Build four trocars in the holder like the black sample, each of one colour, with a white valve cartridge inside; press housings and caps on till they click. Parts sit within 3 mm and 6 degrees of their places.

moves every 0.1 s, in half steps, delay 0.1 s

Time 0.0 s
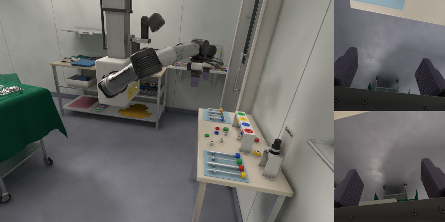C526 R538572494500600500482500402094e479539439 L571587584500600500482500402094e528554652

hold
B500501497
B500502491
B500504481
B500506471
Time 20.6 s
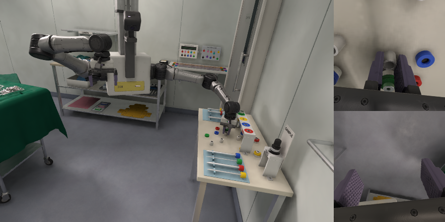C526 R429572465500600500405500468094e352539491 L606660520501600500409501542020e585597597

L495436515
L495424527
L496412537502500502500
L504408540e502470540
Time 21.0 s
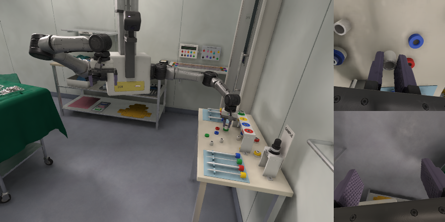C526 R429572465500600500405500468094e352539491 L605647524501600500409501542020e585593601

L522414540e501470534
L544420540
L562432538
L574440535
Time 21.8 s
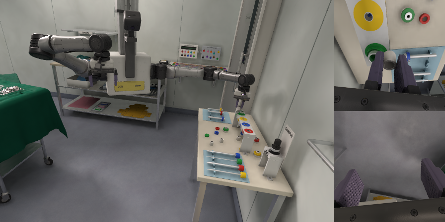C526 R429572465500600500405500468094e352539490 L626619538500600501409499542020e585585608

L533496513
L517512504
L504514502
hold
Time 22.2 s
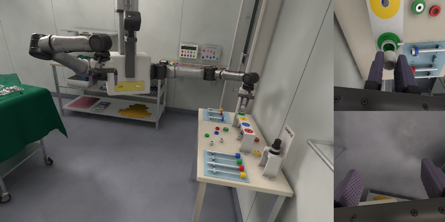C526 R429572465500600500405500468094e352539490 L633618541500600501409500542020e585585606

hold
hold
L500512500
L502522502
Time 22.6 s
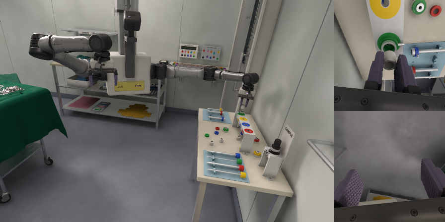C526 R429572465500600500405500468094e352539490 L633619541500600501409500542020e585585606

L502526502498500498500
L500524502
L498524500
L498520500
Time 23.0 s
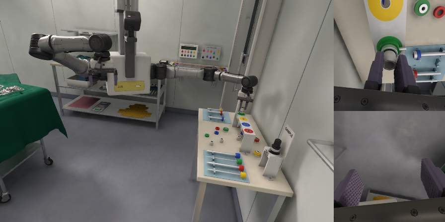C526 R429572465500600500405500468094e352539490 L633624541501600500409501542020e585586607

L500512500
hold
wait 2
L498512500
L496516500
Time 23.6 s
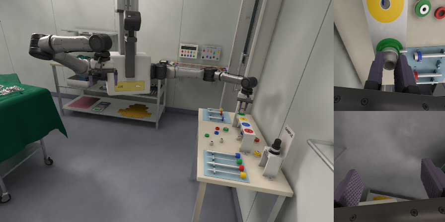C526 R429572465500600500405500468094e352539490 L633625541501600500409501542020e585587608

L496520500
L496520502
L496518502
hold
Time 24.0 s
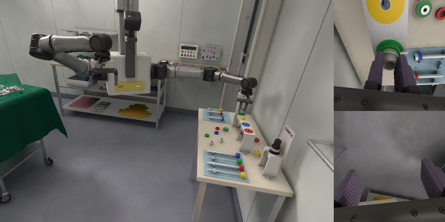C526 R429572465500600500405500468094e352539490 L633626541501600499409501542020e585587608

hold
L496522502
L494528503
L494526503
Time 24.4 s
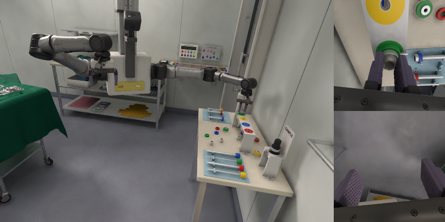C526 R429572465500600500405500468094e352539490 L633628541501600499409501542020e585587608

hold
hold
L496512502
L498506500
L498502500500500500500
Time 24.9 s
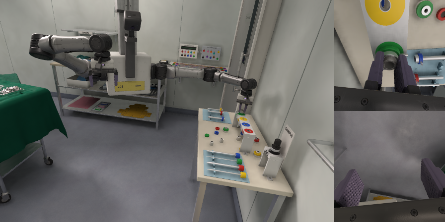C526 R429572465500600500405500468094e352539490 L633628541501600499409501542020e585587608

L500500500500500500517
hold
hold
hold
